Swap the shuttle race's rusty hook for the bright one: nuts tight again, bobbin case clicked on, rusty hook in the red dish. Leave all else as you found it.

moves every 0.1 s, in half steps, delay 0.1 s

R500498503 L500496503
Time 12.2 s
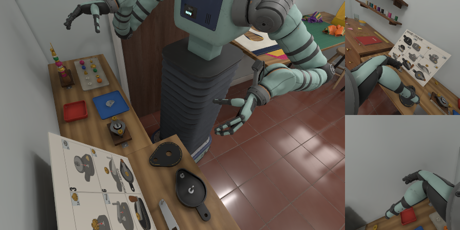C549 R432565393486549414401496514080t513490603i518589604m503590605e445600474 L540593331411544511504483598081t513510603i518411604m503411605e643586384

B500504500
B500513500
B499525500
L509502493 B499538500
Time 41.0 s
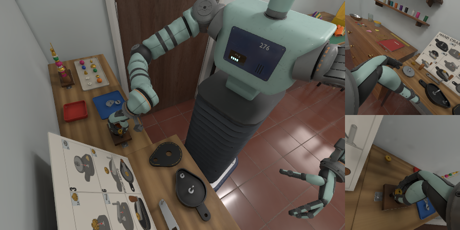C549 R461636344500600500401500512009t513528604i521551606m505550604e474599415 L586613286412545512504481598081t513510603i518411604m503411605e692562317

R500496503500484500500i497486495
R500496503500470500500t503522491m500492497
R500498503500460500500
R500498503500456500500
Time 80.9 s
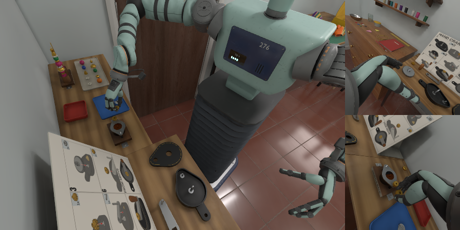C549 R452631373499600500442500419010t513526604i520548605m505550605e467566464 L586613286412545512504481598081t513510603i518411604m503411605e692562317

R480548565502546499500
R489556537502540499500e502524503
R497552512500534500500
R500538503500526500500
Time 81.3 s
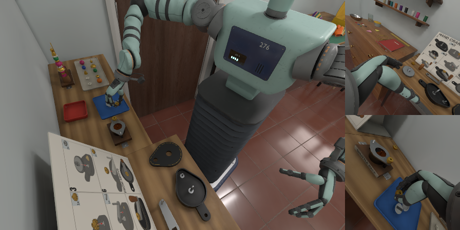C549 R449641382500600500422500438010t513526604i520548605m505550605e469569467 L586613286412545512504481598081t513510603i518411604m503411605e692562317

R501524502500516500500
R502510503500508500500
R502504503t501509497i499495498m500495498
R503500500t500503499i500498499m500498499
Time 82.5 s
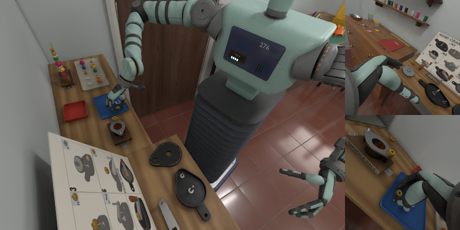C549 R449646383500600500415500447025t513519604i520557605m505558605e469574465 L586613286412545512504481598081t513510603i518411604m503411605e692562317

R501490502
R501480502
R501470502498510501500
R500462500500526503500
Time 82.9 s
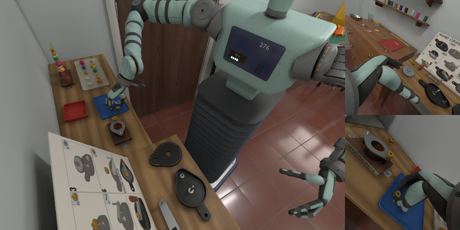C549 R449643383500600500414500449027t512519604i521559605m505559605e469573465 L586613286412545512504481598081t513510603i518411604m503411605e692562317

R502456486501542502500
R505458465502552499500
R509472444502558499500
R513488426500560500500
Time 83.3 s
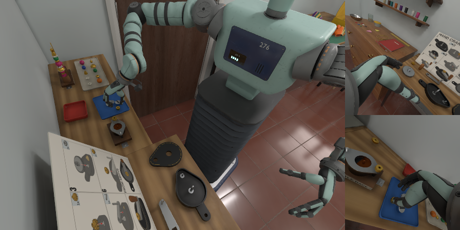C549 R449636377500600500402500479027t512519604i521559605m505559605e466575458 L586613286412545512504482598081t513510603i518411604m503411605e692562317

R513494426501554502500
R511496437501544502500e499514396
R509496457498534501500
R506496472498524501500i499499500m500498500
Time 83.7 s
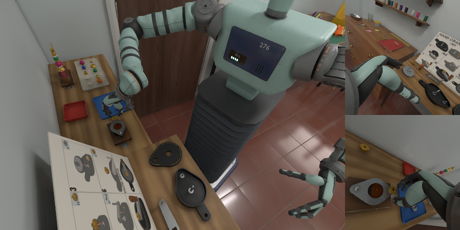C549 R452635362500600500401500516027t513519604i521559605m505559605e464581434 L586613286412545512504481598081t513510603i518411604m503411605e692562317

R503498488500514500500t500504501i499495500m500495500
R500502497m500495500
Rt500504500i500495500m500494500
R500502503t500505500i500495500m500494500
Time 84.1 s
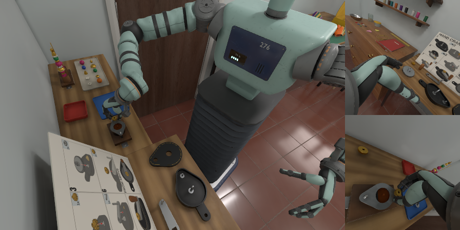C549 R452635359500600500403500525019t513522605i520554605m505554606e465582427 L586613286412545512504481598081t513510603i518411604m503411605e692562317

Rt500505500i500495500m500494500
R501500502t500505500i500494500m500499500
Rt500505500i500500499
Rt501507498i499496499m500495498
Rt502515495i498492497m500490496
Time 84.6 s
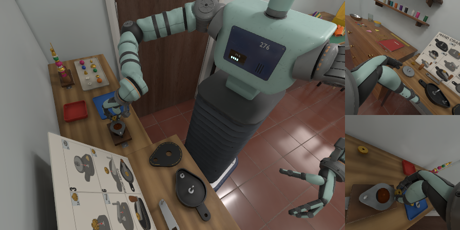C549 R452636359500600500403500525012t513527605i520552606m505552606e465582427 L586613286412545512504481598081t513510603i518411604m503411605e692562317

Rt503522490i498486495m499486493
Rt503523490
R501498502498490501500
R500498503498474501500
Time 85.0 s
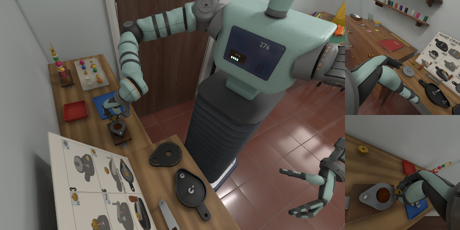C549 R452636359500600500403500524009t513528604i521550605m504549605e465582427 L586613286412545512504481598081t513510603i518411604m503411605e692562317

R500500503500462500500m500488495
R500498503500456500500t502522491m500489495
R500498503500452500500
R500500500500448500500
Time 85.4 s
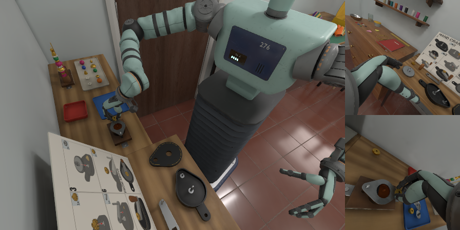C549 R452636359500600500400500494008t514528604i521550605m504549605e465583433 L586613286412545512504481598081t513510603i518411604m503411605e692562317

R500498500500442500500
R501498502499432498500
R501500502499416498500
R501500502499402498500
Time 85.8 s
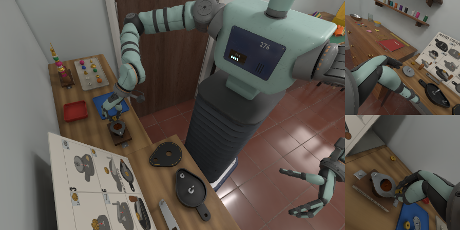C549 R452636359500600500420500441008t514528604i521550605m504548605e465579447 L586613286412545512504481598081t513510603i518411604m503411605e692562317

R501500502500398500500
R503500500500400500500t500522491i497488495
R503500500499404498500
R501500502499408498500
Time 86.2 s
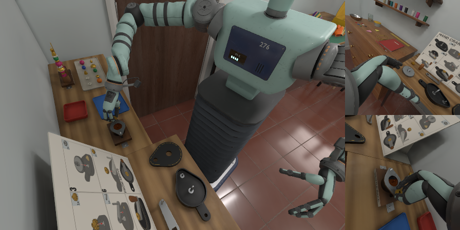C549 R452636359500600501483501401008t514528604i521550605m504549605e464572452 L586613286412545512504481598081t513510603i518411604m503411605e692562317

R501500502500406500500
R503498500500398500500
R503498500500392497500
R503500500500390497500
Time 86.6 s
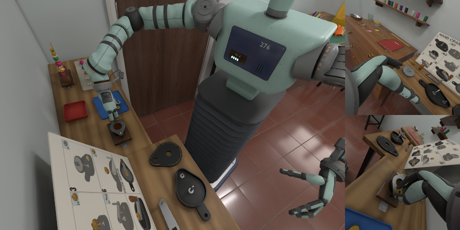C549 R452636359499600500555501417008t514528604i521550605m504549605e464578443 L586613286412545512504481598081t513510603i518411604m503411605e692562317

R504500499500390497500
R506498501502390499500
R506498501502398499500
R504498502502438499500t499522490
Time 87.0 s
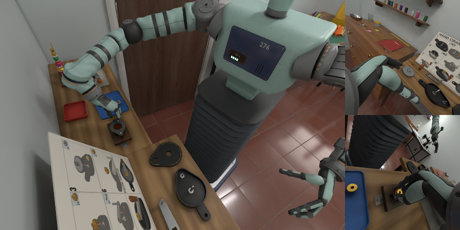C549 R452636359500600500598500482008t514528604i520550605m504548605e465580421 L585613286412545512504481598081t513510603i518411604m503411605e692562317

hold
hold
hold
R506498501501496502500t500516494i498492497m501493497
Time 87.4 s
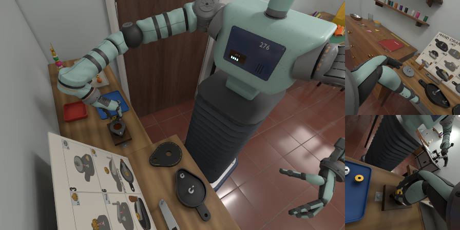C549 R452636359500600500600500491008t512528604i520549605m504548605e466580419 L586613286412545512504481598081t513510603i518411604m503411605e692562318

R506500501501494502500t500505499i499498499m500498499
R506498501500500500500t501500500i500501500m500501500
R504498502502514499500t500499500i500502500m499502500
R504500502502550499500t500499499i500502500m500503500e491500546
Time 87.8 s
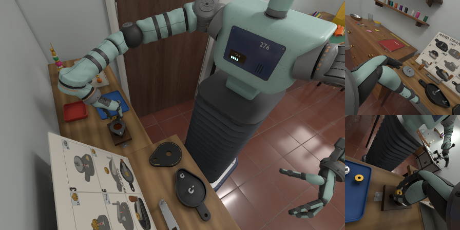C549 R452636359500600500599500488012t513525605i520550605m504549605e466580419 L586613286412545512504481598081t513510603i518411604m503411605e692562317

R504498502500588500500t500499499i500503500m500503500
R502498503500604500500t500496499i500506500m500507500
R501496504499608498500t500496500i500506500m501507500
R500496503499608498500e500476587
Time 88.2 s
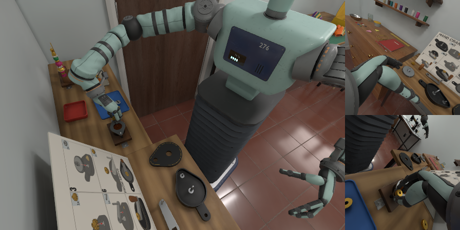C549 R452637359500600501566501425022t512521604i520556605m504555605e464579440 L586613286412545512504482598081t513510603i518411604m503411605e692562318

R501496502500608500500t500499501
R503498500500602500500m501501500
R503496500497594500500
R504496502497588500500e503492520
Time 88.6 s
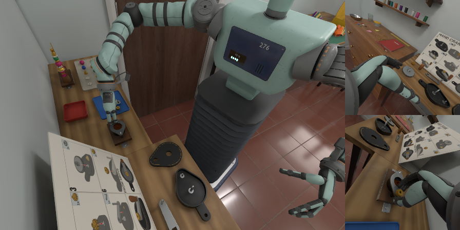C549 R452637359500600502495502400025t512520605i520558605m505558605e464571451 L586613286412545512504481598081t513510603i518411604m503411605e692562317

R504498502497588500500
R500498500498592501500e504536492
R497496500498600501500
R498496501501608502500
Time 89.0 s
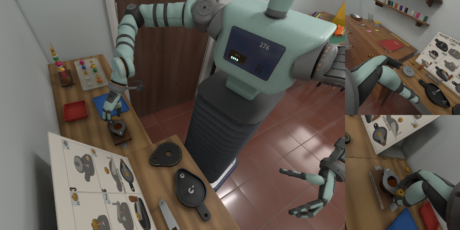C549 R453637359501600500439501421025t512520605i520558605m505558605e465574451 L586613286412545512504482598081t513510603i518411604m503411605e692562317

R498496501501610502500
R500496500501608502500t501505500i500498501m500497501
R501498502501608502500t501506500i500497501m500496501
R501498502504594502500t500506500i500496500m500495500e504504415
